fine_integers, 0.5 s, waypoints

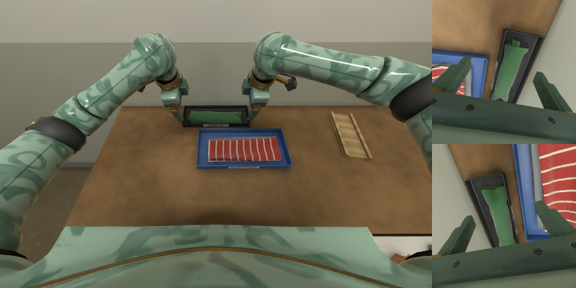R 543 -123 174, 26 4 -97, -97 -1 -26, 96. L 540 127 174, 26 -5 -96, 97 0 26, 98. Base. Head 0 58. Camera 141 0 545, 53 0 -85, 0 -100 0
54309,-12255,17430,-20868,20462,-2387,9578,53976,12697,17381,20668,20548,2203,9826,0,0,0,16,10120

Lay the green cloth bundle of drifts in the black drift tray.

47461,-19127,20177,-20915,20513,-2261,10478,46991,19595,20131,20766,20625,2183,10326,6,-4,-1,32,10116
